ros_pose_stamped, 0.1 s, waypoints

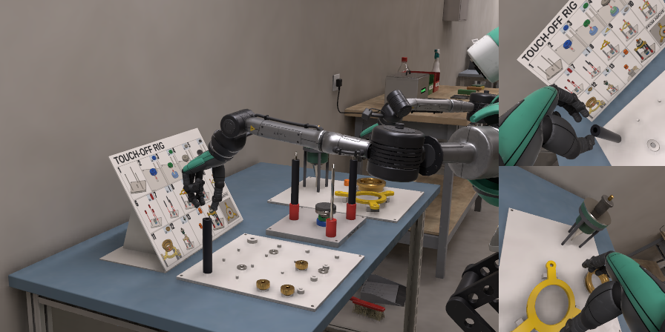R 487 -262 137, 0 0 -100, 83 -56 0, 96, tips 15 -12 123, 21 106 124, 4 106 125, -13 107 122, -28 104 102. L 641 436 169, 0 0 -100, -98 17 0, 29, tips 15 -25 125, 24 -68 126, 6 -68 126, -10 -40 66, -21 -39 60. Base. Camera -87 1592 587, 46 -86 -24, -88 -47 1
right_pose: {position: {x: 0.4871, y: -0.2625, z: 0.1372}, orientation: {x: 0.882, y: 0.471, z: -0.002, w: 0.002}}
right_gripper: {position: 0.0960}
right_thumb: {thumb_x: 0.0150, thumb_y: -0.0120, thumb_z: 0.1231}
right_index: {index_x: 0.0211, index_y: 0.1057, index_z: 0.1242}
right_middle: {middle_x: 0.0040, middle_y: 0.1063, middle_z: 0.1253}
right_ring: {ring_x: -0.0125, ring_y: 0.1067, ring_z: 0.1216}
right_little: {little_x: -0.0281, little_y: 0.1044, little_z: 0.1022}
left_pose: {position: {x: 0.6409, y: 0.4363, z: 0.1691}, orientation: {x: -0.643, y: 0.766, z: 0.001, w: 0.001}}
left_gripper: {position: 0.0287}
left_thumb: {thumb_x: 0.0150, thumb_y: -0.0246, thumb_z: 0.1248}
left_index: {index_x: 0.0236, index_y: -0.0684, index_z: 0.1257}
left_middle: {middle_x: 0.0059, middle_y: -0.0684, middle_z: 0.1257}
left_ring: {ring_x: -0.0101, ring_y: -0.0400, ring_z: 0.0660}
left_little: {little_x: -0.0211, little_y: -0.0388, little_z: 0.0598}
base: {forward: 0.0000, left: 0.0000, turn_left: 0.000}

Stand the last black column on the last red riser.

right_pose: {position: {x: 0.4873, y: -0.2625, z: 0.1369}, orientation: {x: 0.879, y: 0.478, z: -0.001, w: -0.001}}
left_pose: {position: {x: 0.6411, y: 0.4362, z: 0.1555}, orientation: {x: -0.646, y: 0.763, z: 0.003, w: 0.001}}
left_gripper: {position: 0.0286}
left_thumb: {thumb_x: 0.0143, thumb_y: -0.0242, thumb_z: 0.1248}
left_middle: {middle_x: 0.0058, middle_y: -0.0684, middle_z: 0.1257}
left_ring: {ring_x: -0.0102, ring_y: -0.0401, ring_z: 0.0659}
left_little: {little_x: -0.0208, little_y: -0.0387, little_z: 0.0599}
base: {forward: -0.0001, left: -0.0001, turn_left: 0.000}
